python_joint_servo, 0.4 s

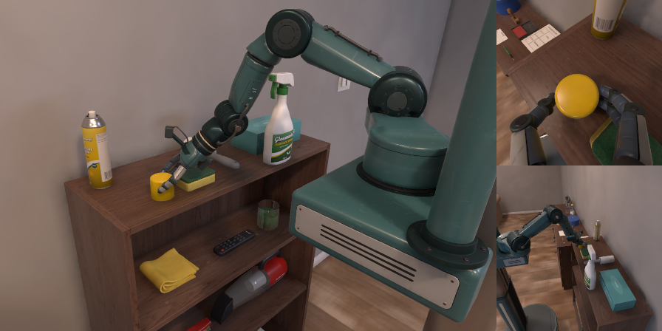R joints 56 -80 57 98 133 24 -65, 556 146 1088, 46 54 -71, 76 -64 0, 52, tips 0 -36 122, 10 31 123, -10 30 123. Torso joints 925. Camera -131 590 1497, 62 -67 -41, -72 -69 4
arm.servo_j([0.970, -1.390, 0.998, 1.712, 2.318, 0.425, -1.127])
arm.gripper.move(0.052)
arm.move_thumb(0.000, -0.036, 0.122)
arm.move_index(0.010, 0.031, 0.123)
arm.move_middle(-0.010, 0.030, 0.123)
torso.move(0.925)

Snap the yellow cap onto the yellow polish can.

arm.servo_j([0.967, -1.387, 0.993, 1.714, 2.314, 0.424, -1.123])
arm.gripper.move(0.032)
arm.move_thumb(0.000, -0.011, 0.116)
arm.move_index(0.010, 0.012, 0.119)
arm.move_middle(-0.010, 0.012, 0.119)
